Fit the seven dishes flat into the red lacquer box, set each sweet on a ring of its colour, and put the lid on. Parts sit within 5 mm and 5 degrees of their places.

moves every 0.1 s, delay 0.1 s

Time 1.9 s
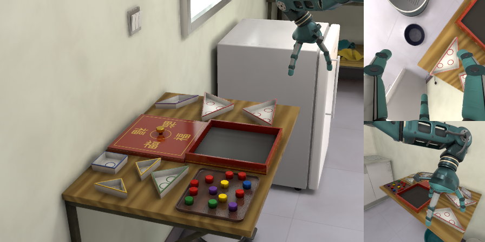C525 R602652676500600500404500527148t500416653i573542653m427542653e618574628

hold
B500500505
B500500519
R499500499 B500500538
B500500554
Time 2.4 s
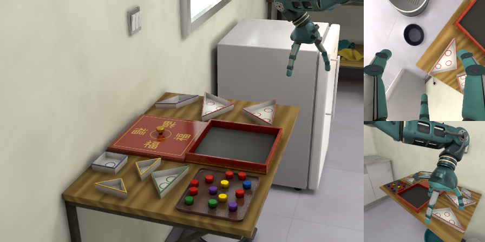C525 R598652674500600500403500524148t500416653i573542653m427542653e617574627

B500500564
R498499498 B500500567
B500500565
R500500500 B500500555
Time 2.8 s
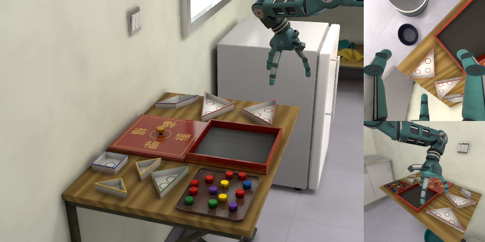C525 R576652656500600500400500506148t500416653i573542653m427542653e605574614

R501500501 B500500541
B500500522
R501500502 B504500508
R502500502 B515500503
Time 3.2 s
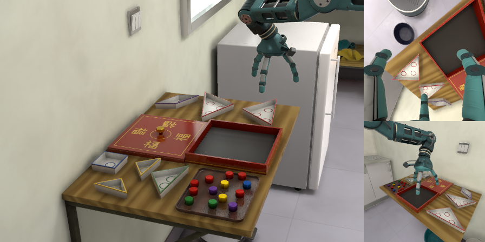C525 R566652644500600500400500496148t500416653i573542653m427542653e597574604

B530500508
B544500514
B554501518
B561501520
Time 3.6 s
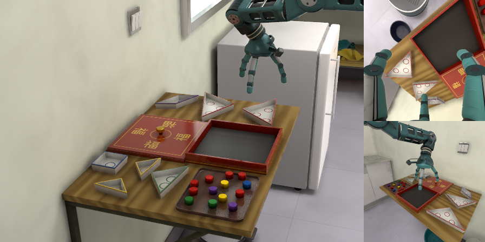C525 R552651641499600500400499494148t500416653i573542653m427542653e586574602

B563501520
B560501519
B553501518
B542501514
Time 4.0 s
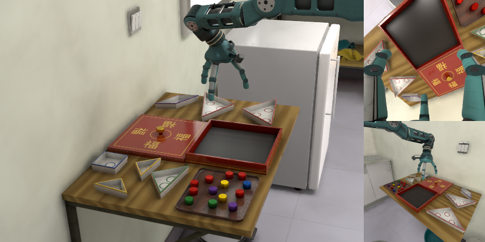C525 R520652632500600500401500488148t500416653i573542653m427542653e558574594

B528500508
B513500503
B505500495
B506500485
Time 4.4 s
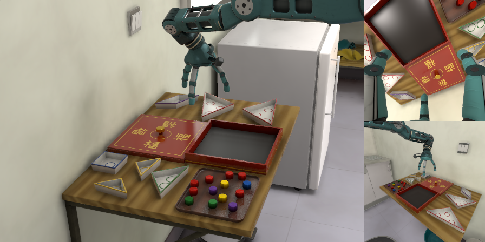C525 R508652627501600500401501486148t500416653i573542653m427542653e544574590

B512500472
R498501501 B519499461
R495503501 B524499450
B529499441
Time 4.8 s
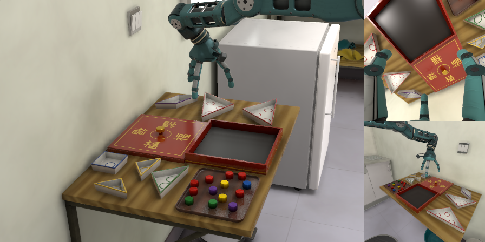C525 R511651638500600500400500494148t500416653i573542653m427542653e543574596

R500501501 B533498434
B537498426
R502500501 B539497421
B540497419
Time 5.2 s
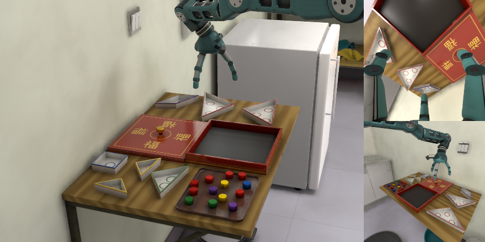C525 R518652659500600500401500514148t500416653i573542653m427542653e540574611

B541497417
B541497419
B540497420
B537497424
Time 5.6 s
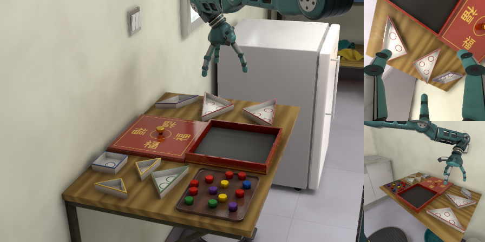C525 R530652683500600500407500537148t500416653i573542653m427542653e542574631

B535497429
B531498437
B527498447
B522499457
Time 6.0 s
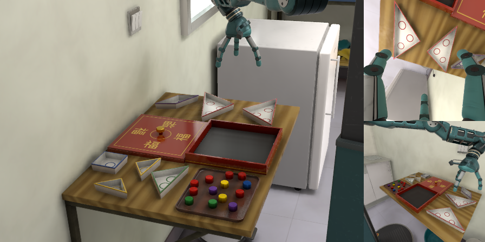C525 R546652701500600500416500554148t500416653i573542653m427542653e547574648

R500499499 B517499466
B511499478
R500499499 B505499488
R499499498
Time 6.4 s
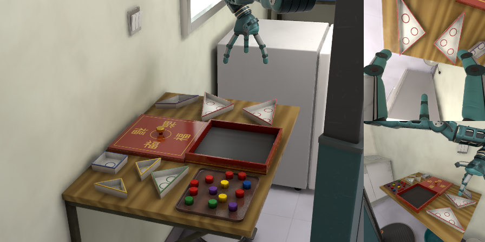C525 R553652708500600500421500561148t500416653i573542653m427542653e550574656

hold
hold
hold
hold
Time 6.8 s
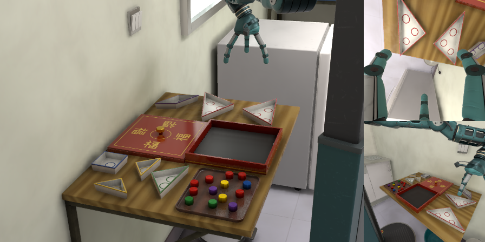C525 R553652707500600500421500562148t500416653i573542653m427542653e550574656

R498502501501500500500t500504500i496498500m504498500 B500500500
R495503502502501500500t500510500i492495500m508495500
R491504503504502500500t500512500i490494500m510494500
R486507505505503499500t500510500i491495500m509495500
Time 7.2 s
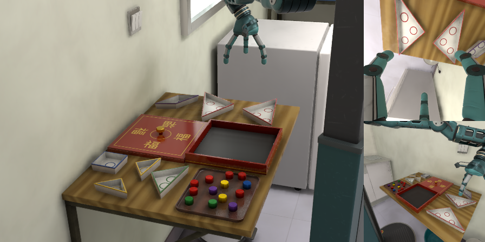C525 R552653708500600502422499562138t500423653i567539653m433539653e550574656

R481510508507504499500t500507500i491495500m509495500
R476513509509505500500t500505500i491495500m509495500
R471514510511505500500t500505500i491495500m509495500
R468514510512506500500t500506500i491495500m509495500
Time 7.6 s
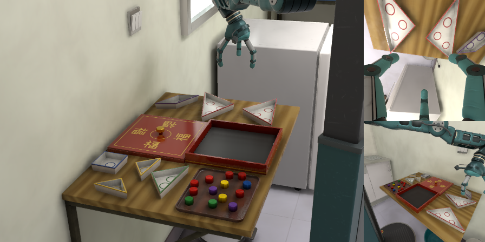C525 R543657711501599513426492566115t500432653i556532653m444532653e546579654

R469513507511507501500t500507500i490494500m510494500e485534488
R472511505510506502500t500508500i490494500m510494500e488535488
R475511503509506502500t500508500i490494500m510494500e489523491
R470512503510507502500t500508500i490494500m510494500e486515490
